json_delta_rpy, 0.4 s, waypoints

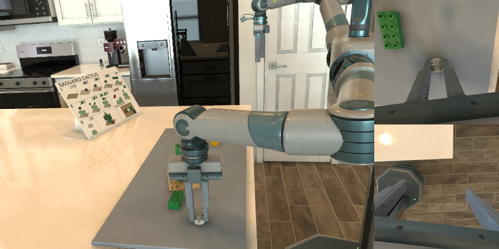R 447 -403 277, 0 0 -100, 0 -100 0, 128. L 448 610 31, 0 0 -100, -97 -26 0, 25. Base. Camera 200 1246 537, 36 -87 -35, -93 -36 -7

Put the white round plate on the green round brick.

{"right": {"position": {"x": 0.4, "y": 0.4, "z": 0.0}}, "left": {"position": {"x": 5.2, "y": -7.4, "z": 26.2}, "rotation": {"roll": -0.1, "pitch": 0.1, "yaw": 0.2}, "grip": 0.00}}
